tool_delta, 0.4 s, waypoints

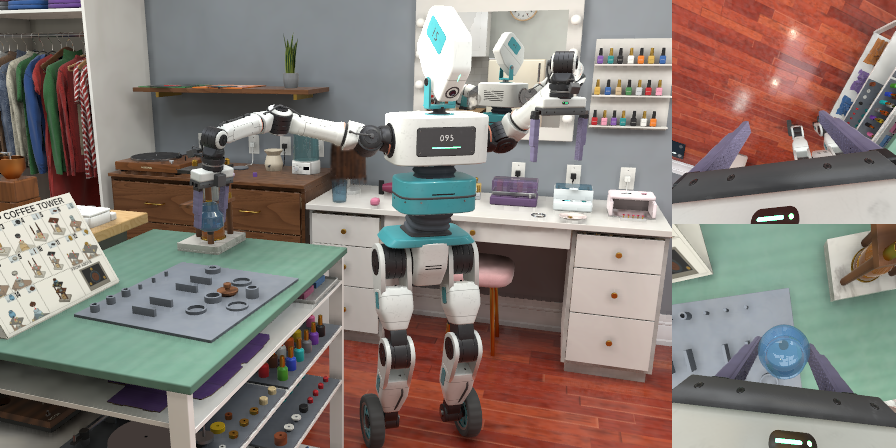R -386 485 1892, -12 99 9, 63 0 78, 83. L 623 279 1807, 0 100 0, -98 0 -20, 128. Base. Camera 654, 0 25 97, 100 0 0

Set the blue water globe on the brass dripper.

R580555391500500500492 L500500500 B500500500
